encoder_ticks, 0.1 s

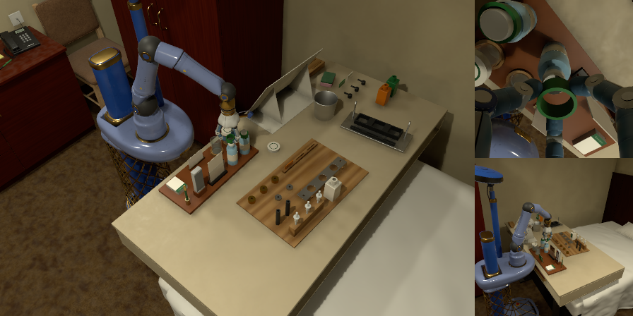R joints -3 15 22 112 -6 54 98, 431 147 1046, 0 1 -100, 33 -95 -1, 33, tips 0 -21 146, 22 13 146, -22 14 146. Torso joints 581. Base. Camera 1343 -759 2332, -47 48 -74, 75 66 -5
2019,2216,2293,3327,1978,2661,3162,33,0,-21,146,22,13,146,-22,14,146,581,0,0,2048

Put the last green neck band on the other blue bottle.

2015,2219,2293,3328,1977,2658,3168,18,0,-12,143,9,6,140,-9,7,140,581,0,0,2048
